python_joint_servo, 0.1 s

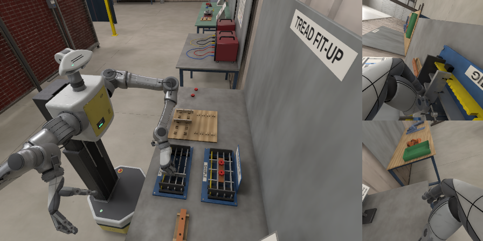R joints -46 74 79 140 -113 99 -39, 340 -533 314, 78 3 -62, -19 -94 -29, 104, tips 9 -10 133, 25 112 135, 7 113 135, -11 113 131. L joints 81 26 -101 106 12 -36 43, 567 -177 54, 54 -11 -83, 3 99 -11, 0, tips 17 -44 134, 18 -58 136, 7 -48 68, -11 -47 60. Torso joints 746. Base. Camera 730 -753 959, -14 74 -66, 99 17 -3
right.servo_j([-0.802, 1.298, 1.373, 2.438, -1.974, 1.725, -0.685])
right.gripper.move(0.104)
right.move_thumb(0.009, -0.010, 0.133)
right.move_index(0.025, 0.112, 0.135)
right.move_middle(0.007, 0.113, 0.135)
right.move_ring(-0.011, 0.113, 0.131)
left.servo_j([1.415, 0.452, -1.769, 1.852, 0.204, -0.633, 0.748])
left.gripper.move(0.000)
left.move_thumb(0.017, -0.044, 0.134)
left.move_index(0.018, -0.058, 0.136)
left.move_middle(0.007, -0.048, 0.068)
left.move_ring(-0.011, -0.047, 0.060)
torso.move(0.746)
base.move(0.000, 0.000, 0.000)

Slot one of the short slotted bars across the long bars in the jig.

left.servo_j([1.404, 0.448, -1.769, 1.843, 0.195, -0.630, 0.746])
left.move_thumb(0.020, -0.076, 0.118)
left.move_index(0.025, -0.024, 0.118)
